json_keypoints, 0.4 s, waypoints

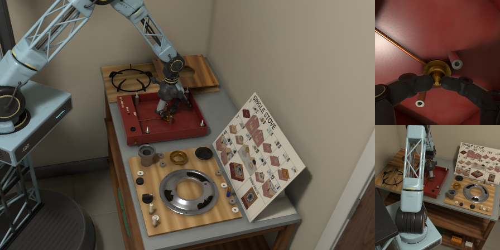R 473 512 42, 0 -1 -100, 30 95 -1, 11, tips 0 -19 157, 30 114 165, 0 15 159, -30 108 170. Base. Camera 999 -851 1247, -23 72 -65, 93 37 8
{"arm": {"points": [473.4, 512.5, 162.3, 468.5, 497.1, 42.4, 477.7, 526.4, 42.2], "thumb": [0.0, -18.8, 156.7], "index": [30.3, 114.0, 165.2], "middle": [0.0, 15.2, 159.1], "ring": [-30.3, 108.4, 170.0]}, "base": [0.0, 0.0, 0.000]}

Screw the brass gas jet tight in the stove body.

{"arm": {"points": [473.2, 511.9, 161.4, 464.6, 506.2, 41.4, 481.7, 516.6, 41.4], "thumb": [0.0, -4.2, 148.7], "index": [30.3, 101.0, 173.5], "middle": [0.0, -8.9, 144.8], "ring": [-30.3, 106.2, 170.7]}}
